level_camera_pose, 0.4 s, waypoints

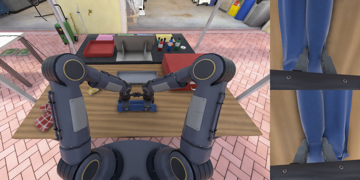R 83 668 367, -1 100 -1, 0 1 100, 27. L -62 666 366, 0 100 0, 0 0 -100, 25. Base. Head 0 52. Camera 693, 0 78 62, 100 0 0
R521667342499600499500501600027 L485666342500600500500500400025 B500500500 E500500

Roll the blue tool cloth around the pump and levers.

R521666342499600499500501600019 L485666342500600500500500400017
